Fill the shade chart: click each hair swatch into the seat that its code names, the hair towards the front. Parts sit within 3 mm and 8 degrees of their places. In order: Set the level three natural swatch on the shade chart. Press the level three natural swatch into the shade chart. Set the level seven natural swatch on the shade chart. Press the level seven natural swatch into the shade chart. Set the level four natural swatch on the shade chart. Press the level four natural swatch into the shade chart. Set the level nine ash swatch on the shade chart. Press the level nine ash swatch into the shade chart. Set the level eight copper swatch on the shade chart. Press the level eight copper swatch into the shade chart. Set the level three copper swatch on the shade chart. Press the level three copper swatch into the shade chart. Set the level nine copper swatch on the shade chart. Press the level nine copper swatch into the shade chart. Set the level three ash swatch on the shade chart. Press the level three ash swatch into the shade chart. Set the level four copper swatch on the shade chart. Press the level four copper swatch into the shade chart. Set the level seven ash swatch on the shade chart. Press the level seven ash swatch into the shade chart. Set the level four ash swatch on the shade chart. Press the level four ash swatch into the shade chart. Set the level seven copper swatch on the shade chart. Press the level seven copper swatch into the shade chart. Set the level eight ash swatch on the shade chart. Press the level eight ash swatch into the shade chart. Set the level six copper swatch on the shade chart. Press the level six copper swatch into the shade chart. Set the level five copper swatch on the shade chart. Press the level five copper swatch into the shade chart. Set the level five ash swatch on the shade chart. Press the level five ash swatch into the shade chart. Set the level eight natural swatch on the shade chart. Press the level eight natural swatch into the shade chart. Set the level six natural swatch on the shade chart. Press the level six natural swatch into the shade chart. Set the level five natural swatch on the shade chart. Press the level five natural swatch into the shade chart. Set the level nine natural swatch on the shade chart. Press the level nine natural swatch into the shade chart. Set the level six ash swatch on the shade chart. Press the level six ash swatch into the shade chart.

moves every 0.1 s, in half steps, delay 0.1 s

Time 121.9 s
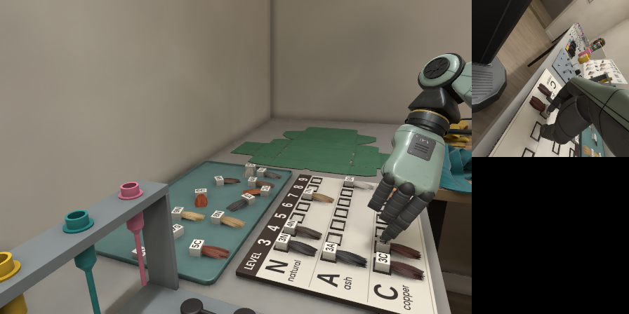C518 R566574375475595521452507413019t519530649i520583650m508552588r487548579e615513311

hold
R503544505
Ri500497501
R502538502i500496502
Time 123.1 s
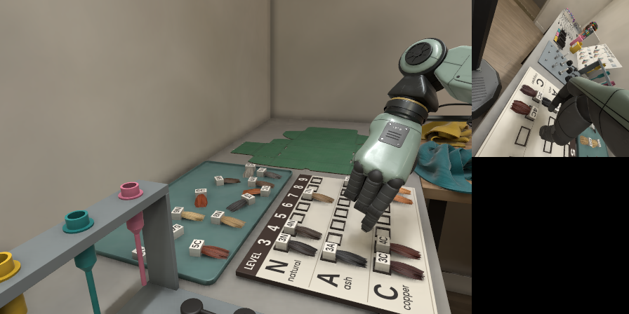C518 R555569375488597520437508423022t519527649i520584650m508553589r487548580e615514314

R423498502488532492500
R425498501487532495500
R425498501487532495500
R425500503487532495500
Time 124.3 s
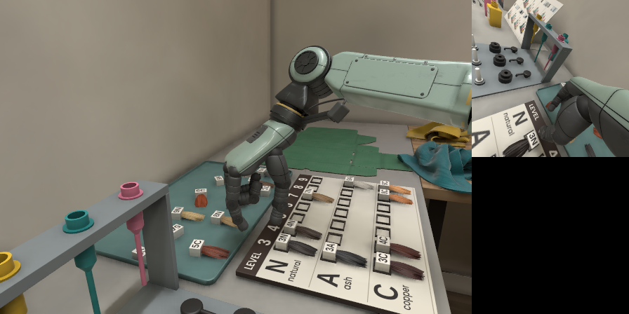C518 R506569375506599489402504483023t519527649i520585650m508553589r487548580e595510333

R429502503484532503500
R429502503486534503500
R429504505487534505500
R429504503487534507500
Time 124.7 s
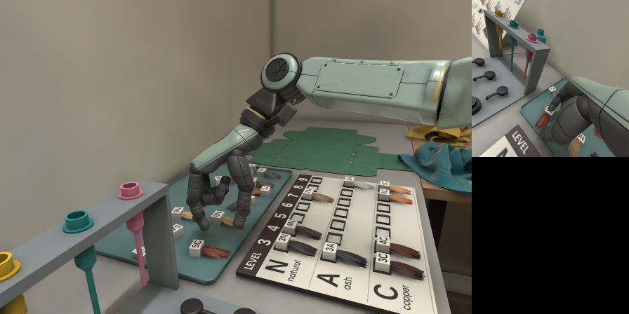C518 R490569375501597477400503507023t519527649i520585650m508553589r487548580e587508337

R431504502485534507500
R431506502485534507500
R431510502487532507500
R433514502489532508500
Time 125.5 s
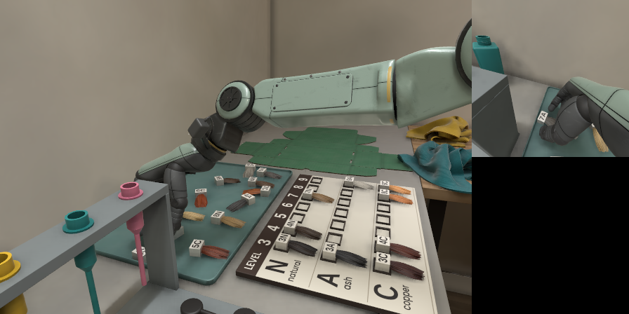C518 R462574374479590463413501550023t519527649i520585650m508553589r486548580e573502341

R500500502500502502500
hold
R500502500
R489508494500502500500
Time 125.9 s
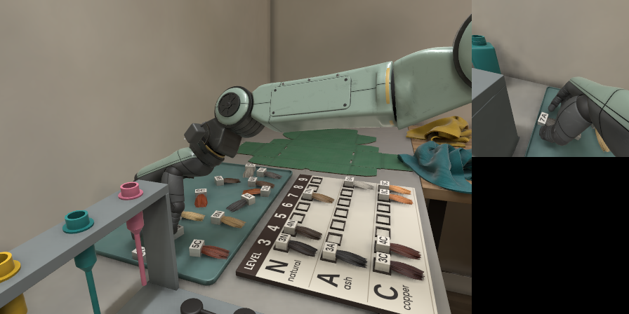C518 R461575374478590463414500551023t519527649i520585650m508553589r486548580e573502341

R481514490500504500500
R484522491
R493526495t501503500i500498500
R498516498t500507500i500494500
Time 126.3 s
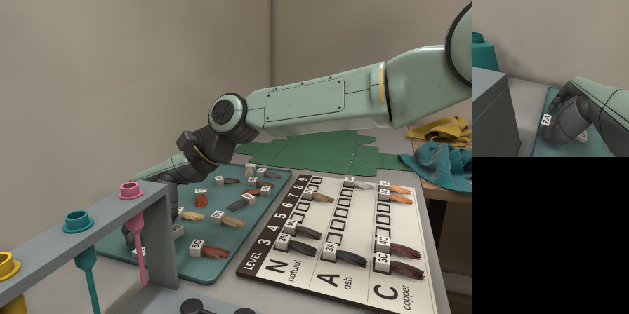C518 R458578373477590463415500553023t519527649i520585650m508553589r486548580e570500341

R500506500t501510500i501491500
R502502500t500506500i501489500
Rt500505500i501494500
Rt500504499i500496499
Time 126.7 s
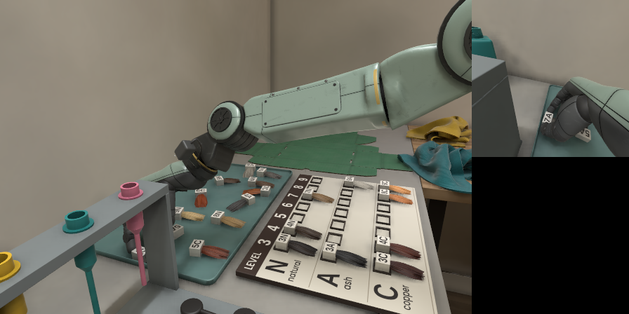C518 R458580373477590463415500553012t520534649i521578651m508553589r486548580e569499342

Rt501511497i501491497m500500497r500501497
Rt501517495i502485495m500500496r500500496
Rt502517495i503484495
R500490500t502518495i503482495m500500496r500500497
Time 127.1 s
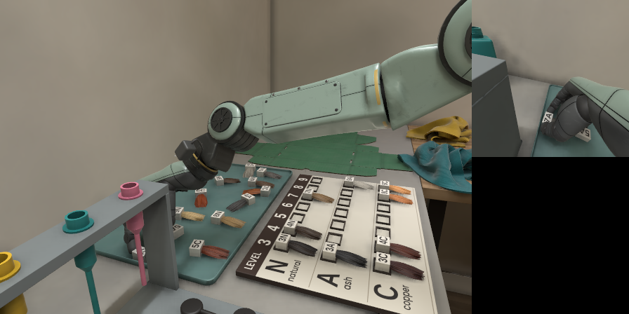C518 R458580373477590463415500553011t520535649i521577650m508553587r486549577e569499342

R500470500500502500500m500500496r500500497
R509454504500508500500m500500496r500500497
R526448509500516500500m500500496r500501497
R544452513500524500500m500500496r500501497
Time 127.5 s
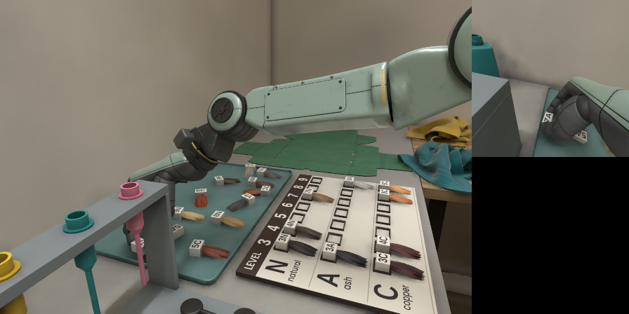C518 R459575373476590464417500555010t519535649i521577651m508553582r487548573e572502340

R567466525500530500500
R585482533500534500500m500500497r500501497
R595494535498536500500
R598498537498538500500m500501498r500501498
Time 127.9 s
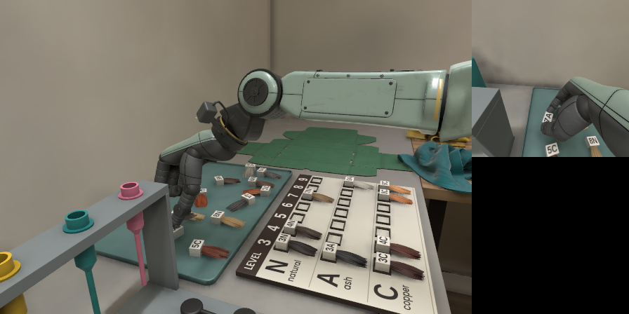C518 R472567378469590470431500572010t519535649i521577651m508553578r486550570e587509332

R596500537500536500500r500501498
R596500537502536500500
R598500539502538498500
R598500539500538498500
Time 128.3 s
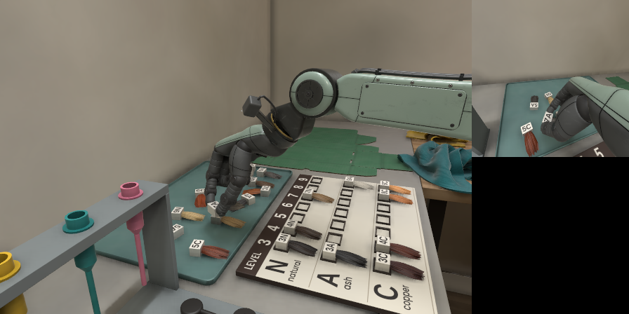C518 R493566387461590480453499588011t519535649i521577651m508554576r486551568e603513324

R596502537500536500500
R595504535500536500500
R596504537500536498500
R596504537502538498500
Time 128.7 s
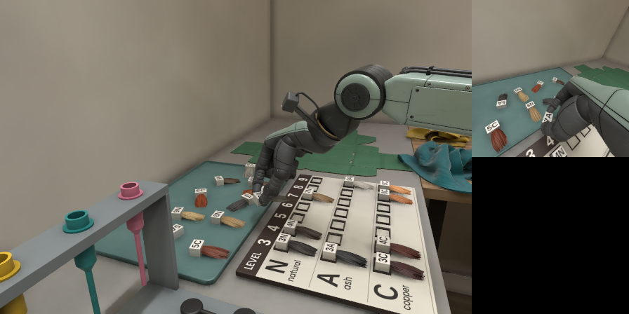C518 R514566395457590491479500598011t519535649i521577651m508554576r486551567e614514316

R594504538502538498500
R596504537500536498500
R596506537500536500500
R593508536502538500500
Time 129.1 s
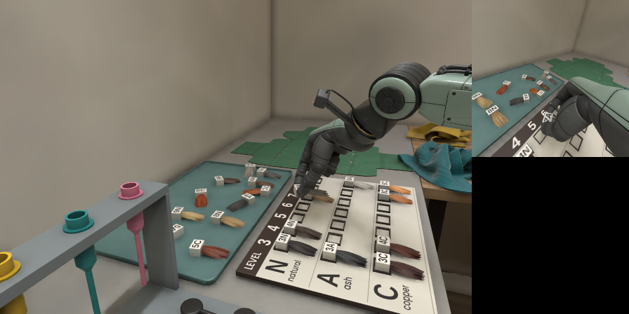C518 R535567404456590503507500600011t519535649i521577651m508554576r486551567e620513309

R589510535502536498500
R582514532500532498500
R561520526500526498500
R538524517502518498500
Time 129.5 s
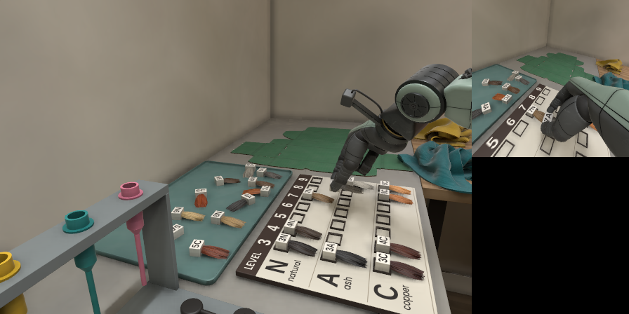C518 R555568412458590514532501595011t519535649i521577651m508554576r486551567e622512304

R518518508502510498500
hold
hold
R500500500
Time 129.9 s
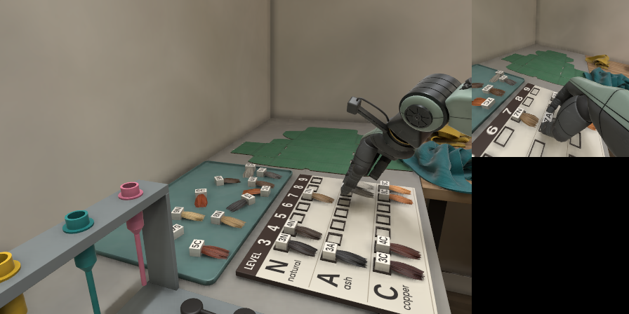C518 R560572414460590518541500591011t519535649i521577651m508554576r486551567e622512304

R500502500
R498514498500502500500
R496526499500504500500
R498526498
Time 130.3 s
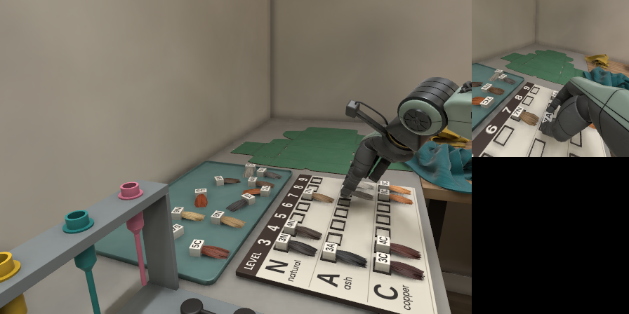C518 R560574414461590518542500591011t519535649i521577651m508554576r486551567e622512304

R500520500t502514496i501487496
R500518500t501505499i501495499
R500516500t500499500i500501500
R502508500
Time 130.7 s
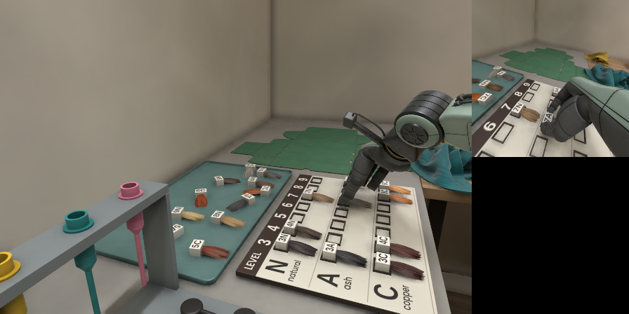C518 R559578414461590519542499591012t520535649i521577650m509554576r486551567e621513305

R500500500
R500496500
Rt500498500i500502500
Rt500495500i500506500m500500502r500499502
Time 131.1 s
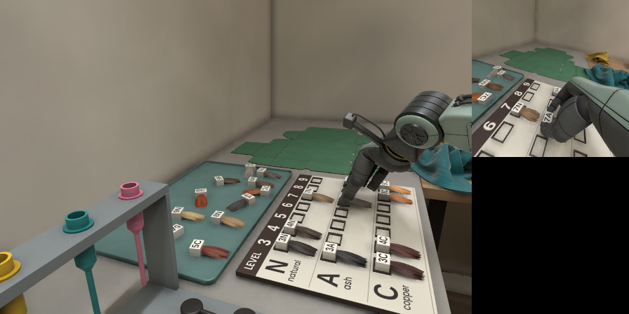C518 R559578414461590518542500591014t520533649i521579651m509554576r486551567e622513305

R500498500t500494499i499506499m500499507r500499506
Rt500498499i499502499m500498509r500498509
Rm499499509r500498508
Rt500501500m499500506r500499506
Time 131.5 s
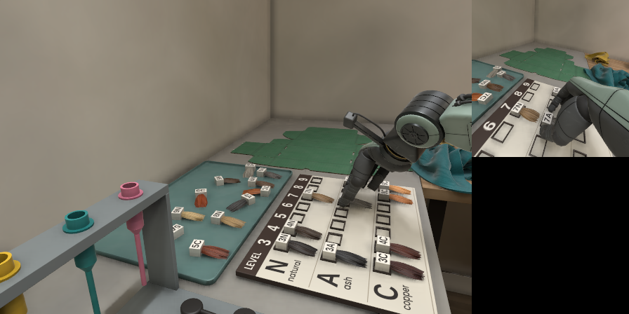C518 R559578414461590519542500591020t519529648i520584650m509552584r486549574e622513305

R500496500m500500503r500500504
R500480500m500500503
R499466496496502501500r500500501
R496474480485502505500
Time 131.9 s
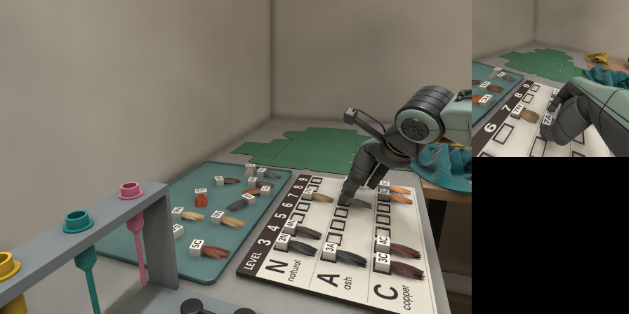C518 R559575414461590518542500591019t520529648i520583650m508552588r486549579e622513305

R493492467478500511500
R494510473483498508500
R497524486
R498542490
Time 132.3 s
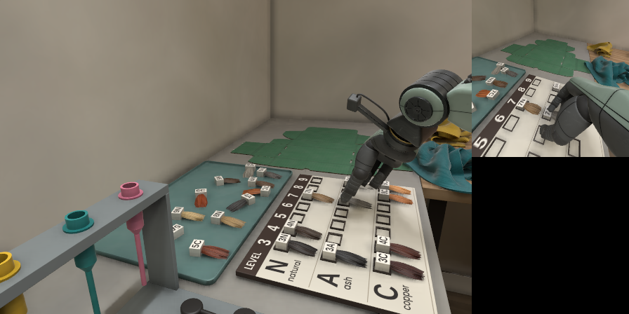C518 R558574408456590508542512590019t520529648i520583649m508552589r486549579e622512304

R497564484i500500501
R494564481
R492562481i499503503
Ri498503503
